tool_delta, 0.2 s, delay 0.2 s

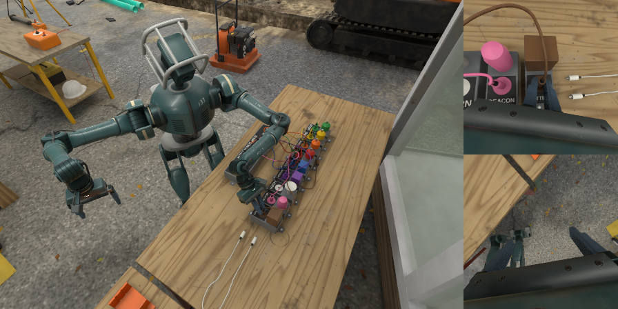R -495 753 452, 0 100 0, -90 0 -44, 110. L 82 914 521, 42 79 -44, -73 2 -68, 14. Base. Camera 988, -3 74 67, 100 4 0

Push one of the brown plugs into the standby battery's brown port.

R501500500 L502500500500499500486 B500500500
